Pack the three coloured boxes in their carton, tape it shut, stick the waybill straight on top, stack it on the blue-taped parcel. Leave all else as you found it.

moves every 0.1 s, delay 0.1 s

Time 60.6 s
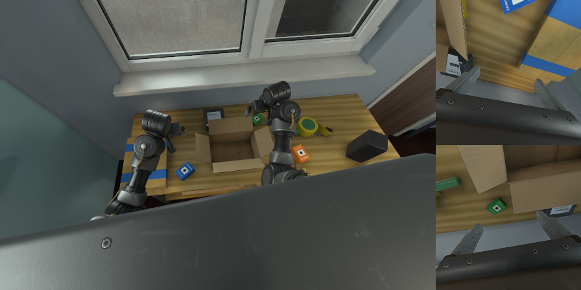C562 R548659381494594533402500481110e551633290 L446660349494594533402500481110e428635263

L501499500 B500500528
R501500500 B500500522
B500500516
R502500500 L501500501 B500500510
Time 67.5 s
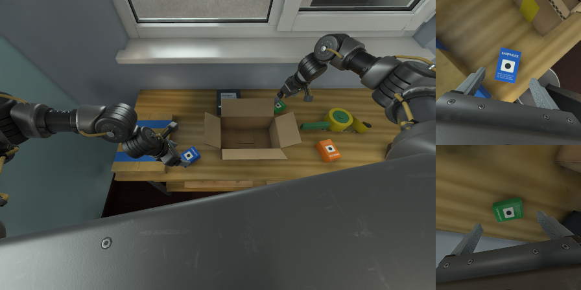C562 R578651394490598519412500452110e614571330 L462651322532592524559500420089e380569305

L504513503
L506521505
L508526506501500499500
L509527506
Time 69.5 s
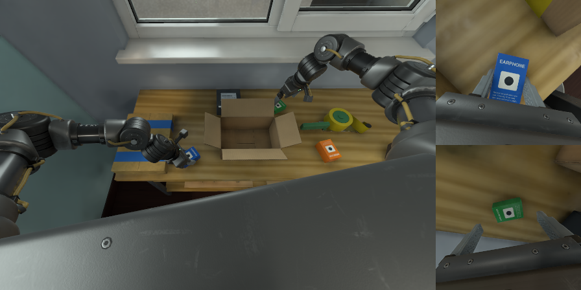C562 R578651394490598518412500452110e614571330 L467667326533591525560500420054e385582303

L486461490
L487466491
L491474493
L496487496
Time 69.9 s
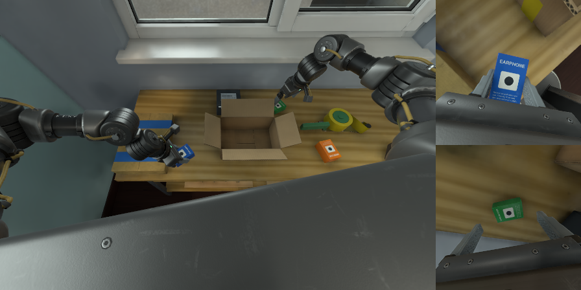C562 R578651394490598518412500452110e614571330 L463653323533591525560500420054e380571304

hold
L500500500
hold
L500498500
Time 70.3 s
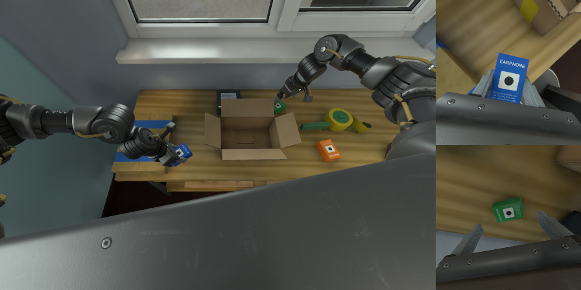C562 R578651394490598518412500452110e614571330 L461650321533591525560500420054e379568304

L500491500500502500500
L503480500500505500500
L511464503500510501500
L520452505499514501500
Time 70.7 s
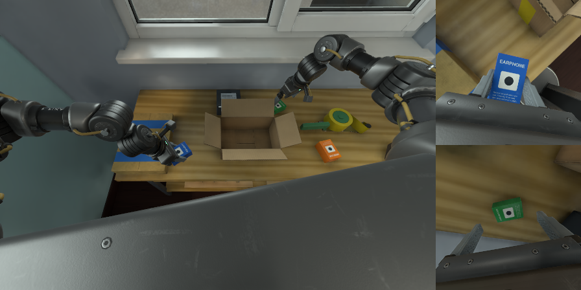C562 R578651394490598518412500452110e614571330 L462646322534591524557500418054e379565305

L534452511499515501500e531455525
L546460514499516501500
L555473517500516501500
L559483519500516500500
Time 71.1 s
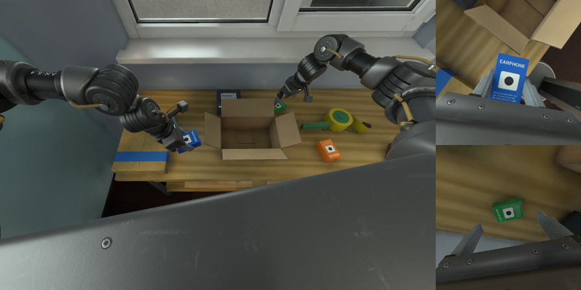C562 R578651394490598518412500452110e614571330 L475628326536592515539500408054e390548315

L560493520500516499500
L561499521500516499500
L561507520500516499500
L560513519501514498500
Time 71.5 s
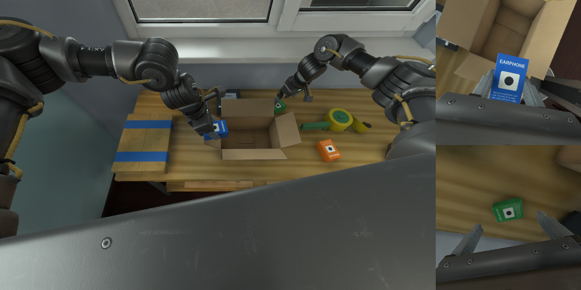C562 R578651394490598518412500452110e614571330 L500623334539592506516499401054e414546323

L558522520501509498500
L552530519501504499500
L539539514
L523546509501500500500
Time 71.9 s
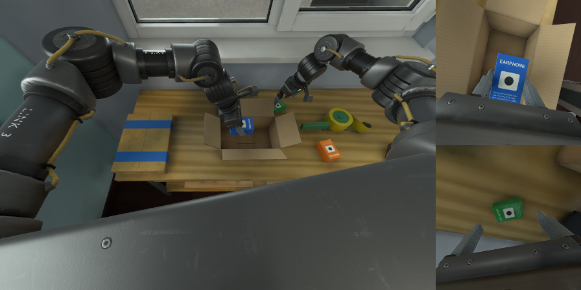C562 R578651394490598518412500452110e614571330 L525632342541591500501499400054e439552325

L510552505
L502553502
L498548500
L498540500
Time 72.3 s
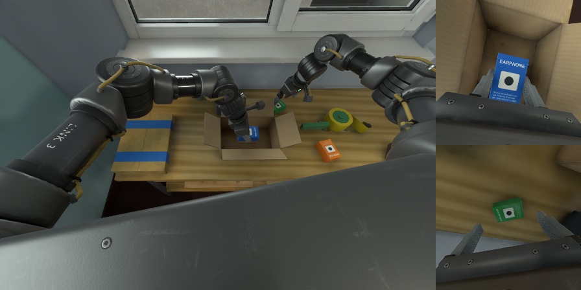C562 R578651394490598518412500452110e614571330 L532652345541591500500499400054e451565322

L498529500
L499520499500500500511
L499510500
L499504500
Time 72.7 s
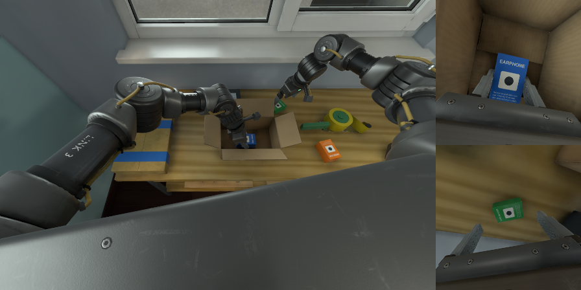C562 R578651394490598518412500452110e614571330 L531665345541591500501500400060e453574319

hold
hold
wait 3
L499499500
hold
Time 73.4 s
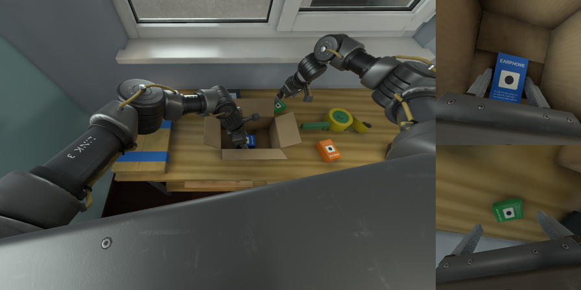C562 R578651394490598518412500452110e614571330 L531666345541591500501500400065e454575319

hold
hold
R499505501 L500491499
R498513502 L500480499
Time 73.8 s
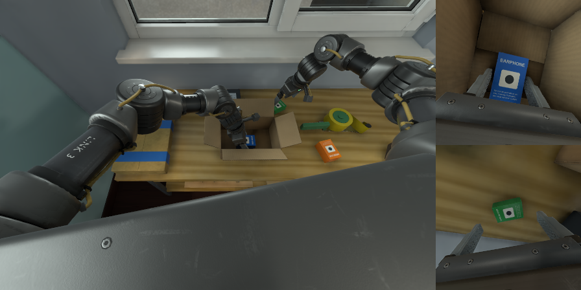C562 R578651394490598519412500452110e614571330 L531666345541591500501500400065e453574319

R497522503 L499465500
R497527504 L499454500500499500500
R497528504 L496445501499497500500
R497524504500500500500 L489444500497494500489
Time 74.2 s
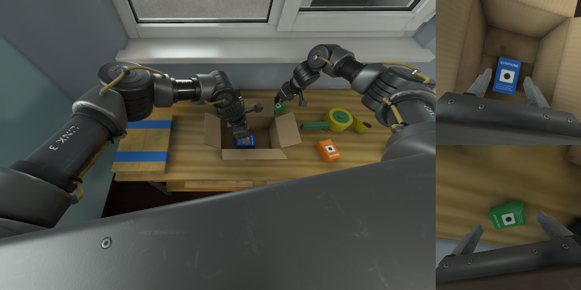C562 R577661396490598518412500452110e611575331 L531650345541591501502500400065e449566322

R498520503 L470454500492483500500
R498514503500500500462 L452466500487471499500
R498508501 L440476501484465499500
R499500500 L437482502483464499500e438496495
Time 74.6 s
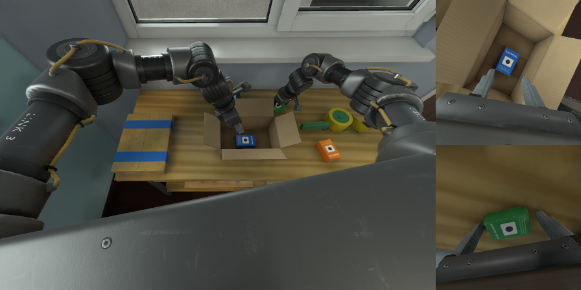C562 R576669397490598518412500452108e605580332 L516632345541591502531487406054e434555325

R501491498 L435487501482463499500
R503481496 L436491500482464499500
R504468494 L436495500483464500500
R504458492 L436497501483465500500
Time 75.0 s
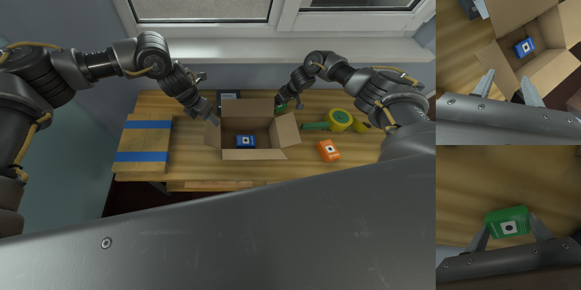C562 R577664396490598518412500452074e607578332 L489627345542591501573467440054e408555321

R503461493 L437499501484466500500
R502473495 L441500500485468499500
R501486498 L455500500488476500500
R501496499 L471500501492485500500
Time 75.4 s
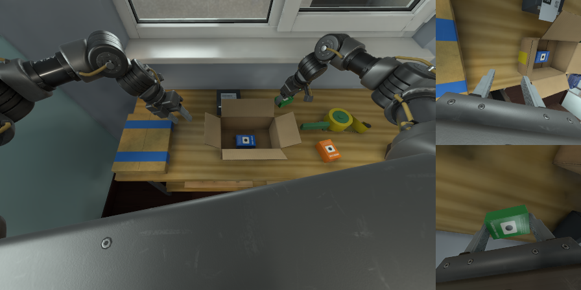C562 R578650394490598518412500452074e614572330 L464626346543590501590458490054e387557312

L487500501496492500500
hold
hold
hold
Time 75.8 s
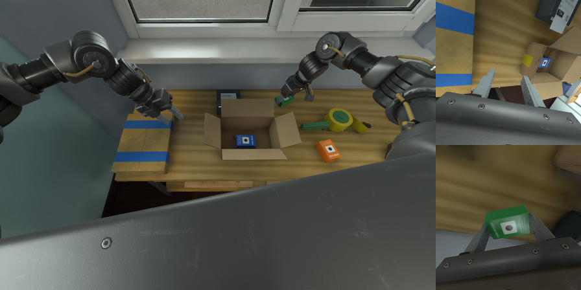C562 R578650394490598518412500452074e614571330 L459626346543591501591457501054e381558308

hold
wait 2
R499499500
hold
hold
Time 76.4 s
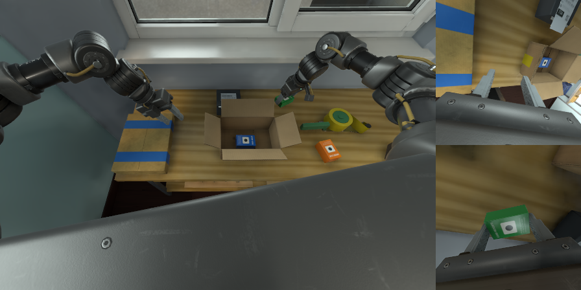C562 R578650394490598518412500452074e614571330 L459626346542591501591458501054e381558308

R500500500
hold
R498496501
R494488504e498490504
R486475506e495478510
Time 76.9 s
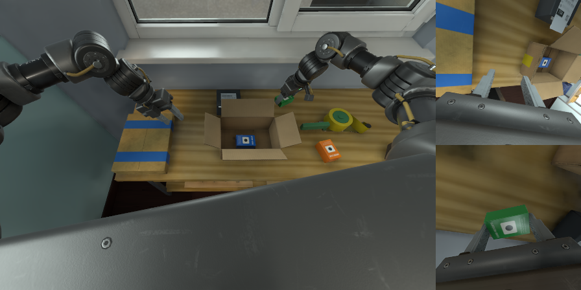C562 R578649394490598518412500452074e614571330 L459626346542591501591458501054e381558308

R476462507500499500500e490467515
R465456503500494500500e485461518
R456457495499487499500e481456518
R451466485498480499500e480456515
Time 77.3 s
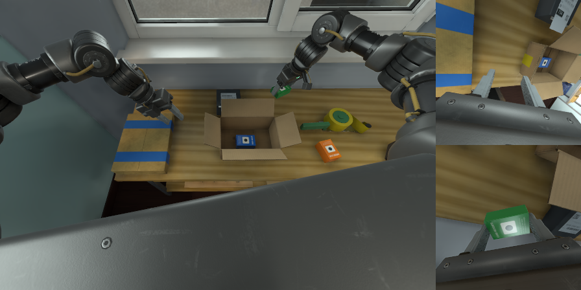C562 R568635396489598518414500449074e610559336 L459626346542591501591458501054e381558308

R448475476496475500500e479461513 Le500499500
R447485467495472502500e479474510
R448493461496471502500
R450500458497471503500
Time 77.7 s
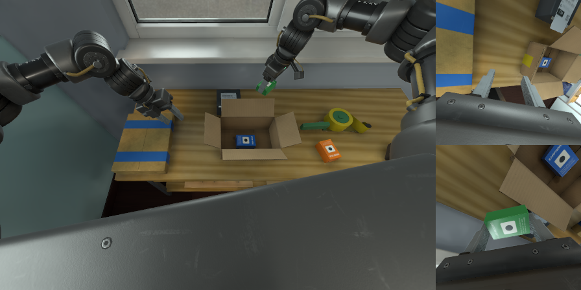C562 R547624387485598509436497423074e602543341 L459626346542591501591458501054e381557309

R452506456499471503500
R455511454501471502500
R458515452503472501500
R463519452504476501500e479510508
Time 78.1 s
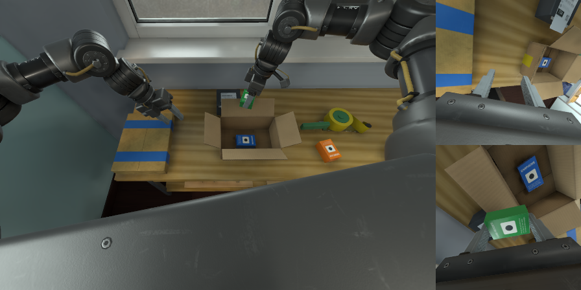C562 R527626369480598500474495404074e594544345 L459625346542591501591458501054e381557309

R466522452503483501500
R473528457502489500500
R481537469
R490545483
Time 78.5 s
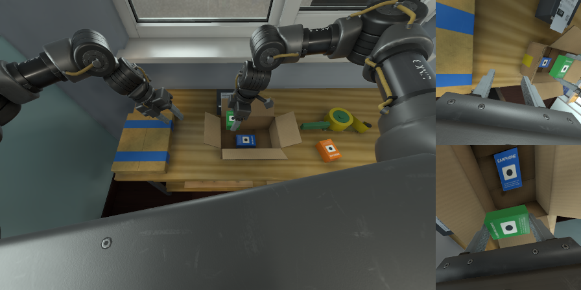C562 R512635349480598500500500400074e585550348 L459625346542591501591458501054e381557309

R496549493
R501547499500500501500
R501540500
R501530500
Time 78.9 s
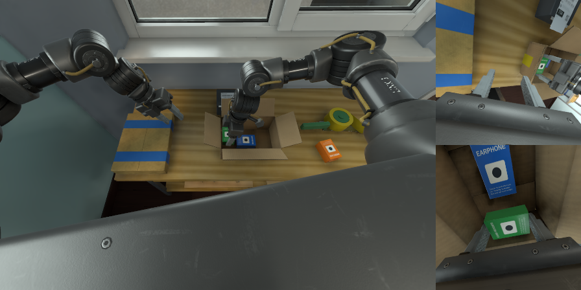C562 R510655344480598499501500400074e581565346 L459625346542591501591458501054e381557308

R500522500
R500514500500500500511
hold
R500501500
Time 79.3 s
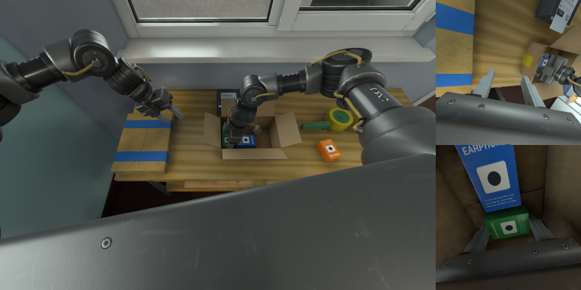C562 R510665345479598499502500400074e580572345 L459625346542591501591458501054e381557309

hold
hold
hold
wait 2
R500490500
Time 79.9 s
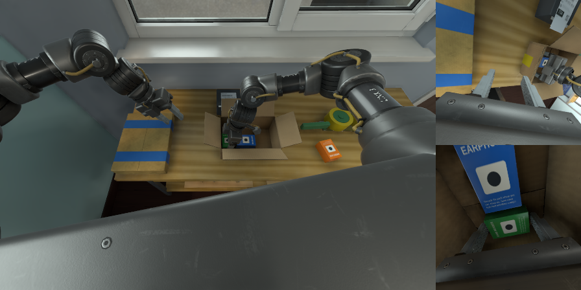C562 R510665345479598499502500400085e580573345 L459625346542591501591458501054e381557309

R500479500
R500466500
R500455499
R502444500
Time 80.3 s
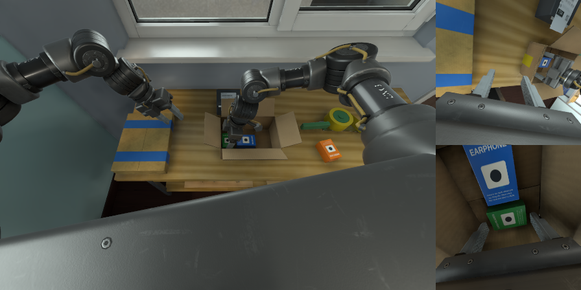C562 R510657345479598499501500400085e581568346 L459625346542591501591458501054e381557309

R509442499500499498525
R526449497501498496500e517458500
R544462494501497494500e528454495
R558476493501496493500e538461489
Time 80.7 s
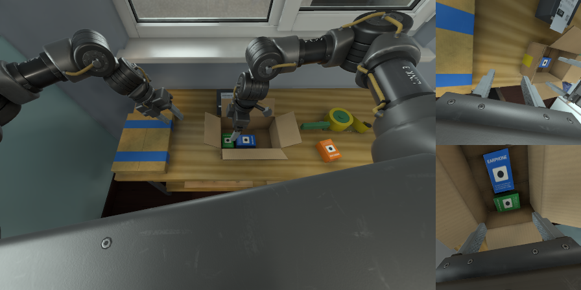C562 R515635344482598500503501400101e586552347 L459626346542591501591457501054e382557308

R564486492501496493500e542466484
R566493492501496493500e544477480
R566496492500496493500e544485476
R566498492500496493500e543486473
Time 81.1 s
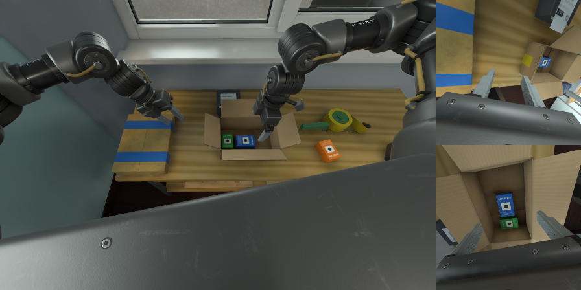C562 R540628341491600502508503400110e603539341 L459627346542591501591458501054e381558309

R567500492501496493500e544490469
R567503492501496493500
R565508492501497493500
R564512493501497492500
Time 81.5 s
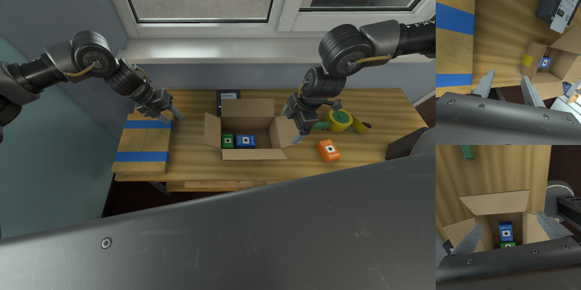C562 R568628338500600503515502401110e623535328 L459626346542591501591458501054e381557309

R563517493500496492500
R561522493500496493500e529514465
R559527493501497493500
R555530493501497493500
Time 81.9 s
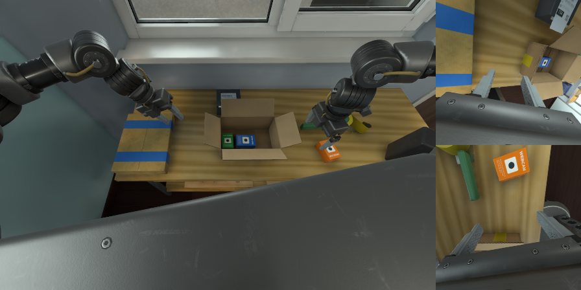C562 R595635335510599503520501402110e638541312 L459626346542591501591458501054e381557308

R551531493500497493500
R538524496500497495500
R525516498501498496500
R512507499
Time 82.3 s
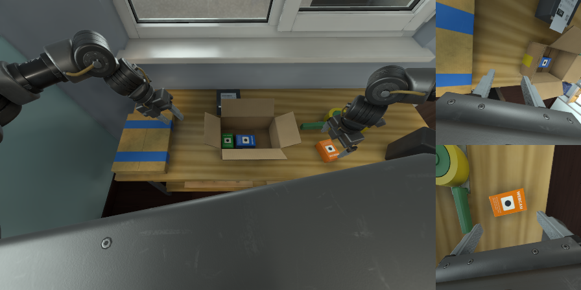C562 R615647332518598504525499403110e645547301 L459626346542591501591458501054e381557309

hold
hold
hold
R501506500
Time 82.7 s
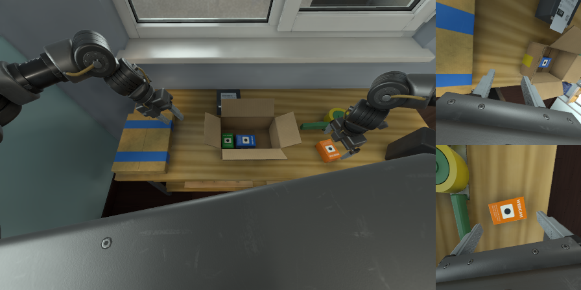C562 R619648332520598505525500403110e646548299 L459626346542591501591458501054e381557309

R502513501
R504522502e499511502
R506527502e498513503
R507527501
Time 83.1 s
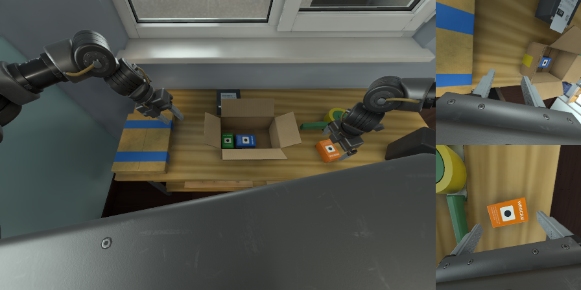C562 R619654332520598505525500403110e645550300 L459626346542591501591458501054e381557309

R506524502
R504519501
R502514500
R501508500
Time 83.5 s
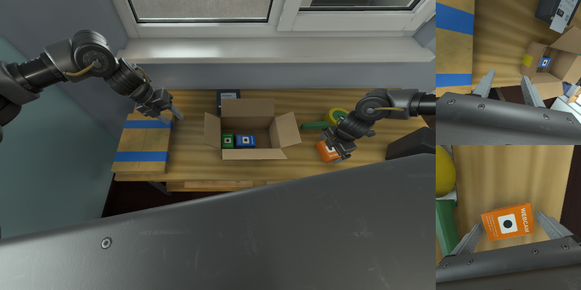C562 R622664333520598505525500403110e644554302 L459626346542591501591458501054e381557308

hold
hold
R500499499500500500477
hold
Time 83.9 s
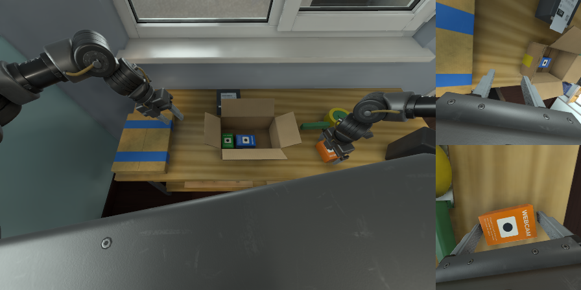C562 R622666333520598505525500403110e643555303 L459626346542591501591458501054e381557309

hold
hold
R500498500
R498491500
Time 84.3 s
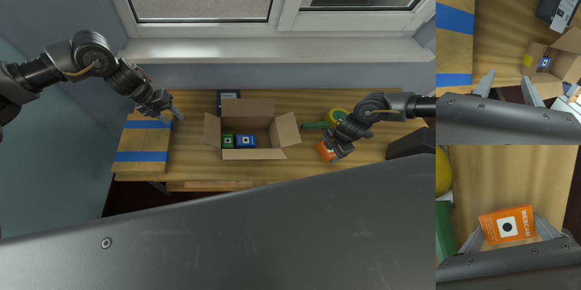C562 R622666333520598505525500403089e643555303 L459626346542591501591458501054e381557309

R496481499
R493468498
R491458498
R492462498
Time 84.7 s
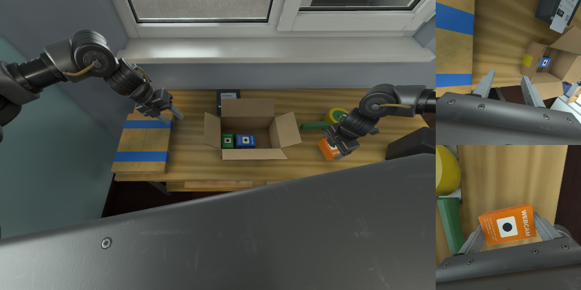C562 R620656332520598505525500403089e645552300 L459626346542591501591458501054e381557308

R494473499
R497486499
R499495500
hold
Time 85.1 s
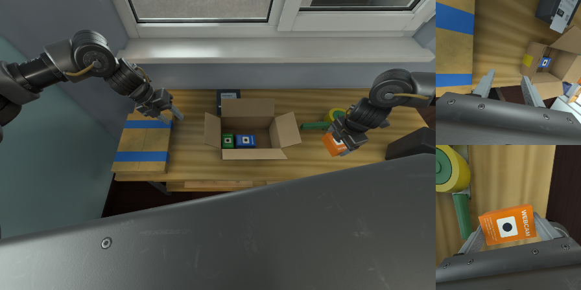C562 R618646332520598505525500403089e647549298 L459626346542591501591458501054e381557309

hold
R494493501
R485484503
R471473506
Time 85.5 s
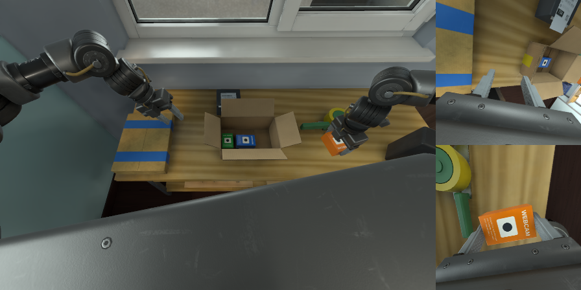C562 R616645332520598505525500403089e646549298 L459626346542591501591458501054e381557309

R459466508499501500500e478476536 Le500499500
R451464510499504500500e468464547
R447466511500506500500e456458551
R442473511500507500500e446459552
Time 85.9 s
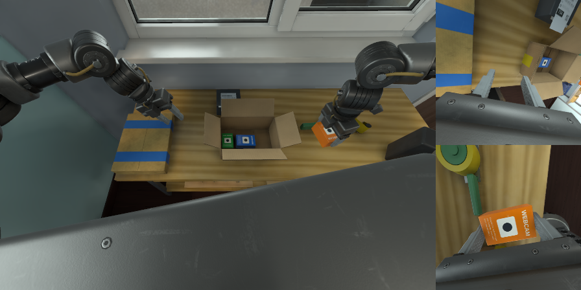C562 R599631336520598504522500402089e638540312 L459626346542591501591458501054e381557309

R440481511499507500500e440468549
R438490512499507500500e437480545
R438499512500507500500
R440512512500507500500
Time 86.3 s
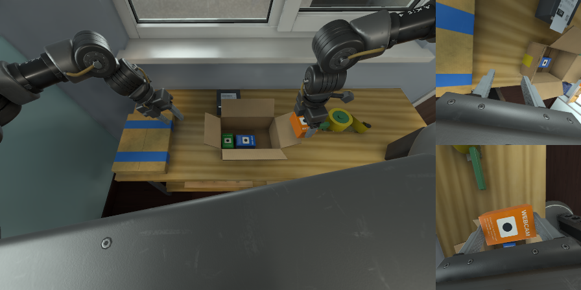C562 R574625341521598502511500401089e614526333 L459626346542591501591458501054e381557309

R445525511500507501500
R461538507500506501500
R478548504e470534514
R492553502500502501500e484539508
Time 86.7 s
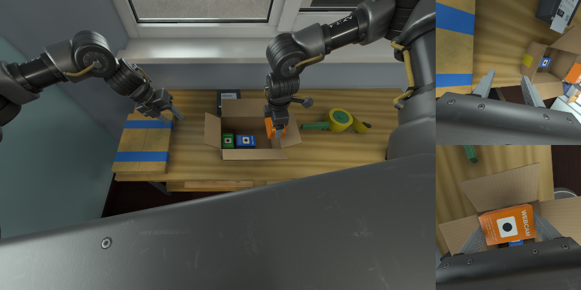C562 R554637345521598500502499400089e591533345 L459626346542591501591458501054e382557308

R499552501e495545502
R502546500e497540500
R502539499e497532499
R502527500
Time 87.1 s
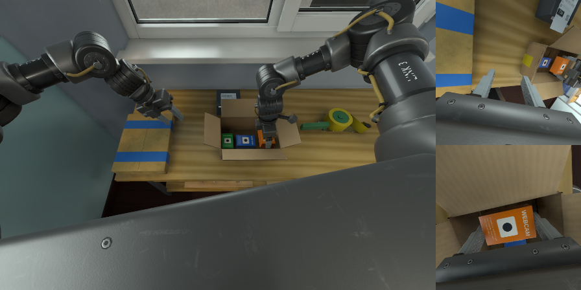C562 R552657345521598499501499400089e585550347 L459626346542591501591458501054e381557308

R501519500501499500511
R501509500
R500503499500500500500
hold
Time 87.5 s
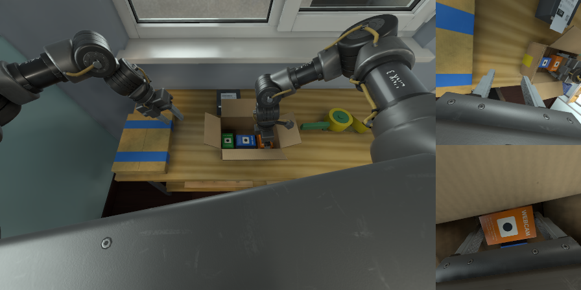C562 R553664345521598500502500400100e584557347 L459626346542591501591458501054e381557309

R500500500
hold
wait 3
R500492500 L507503500
R500482500 L515506500
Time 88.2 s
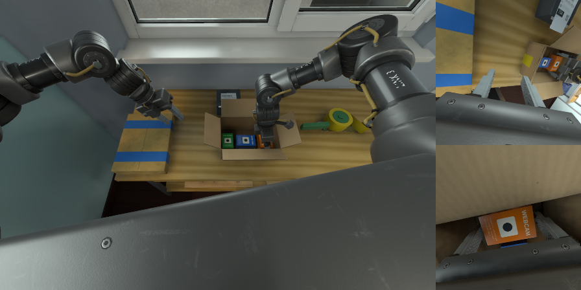C562 R553664345521598500501499400100e584557347 L459626346542591501591458501054e381557309

R500469500 L526511500
R501460500 L532514501
R501450500e507461499 L529512500e516507507
R501446500499497501460e510457496 L520508500e515505507
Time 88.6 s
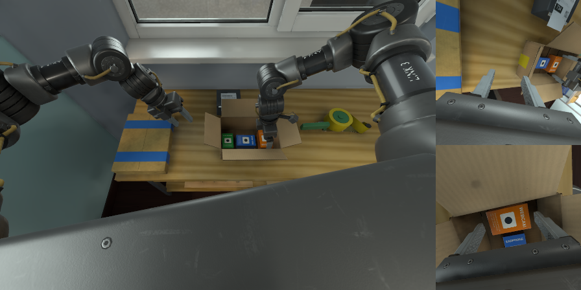C562 R553652345521598500501500400100e587549347 L468630346542591500591458501054e389561312

R508454500497485506460 L510503500e510505504
R517468500496472511460 Le503501501
R527481501496464514462
R533489502497461516500
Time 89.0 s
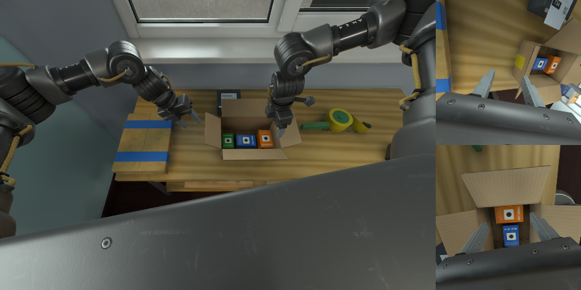C562 R557634345513599500522498403077e600534342 L474632346543590501590457501054e394562315

R535494502500460517500
R534496502503460517500
R533497502505460516500
R534499502507460515500e543510451 L499500499
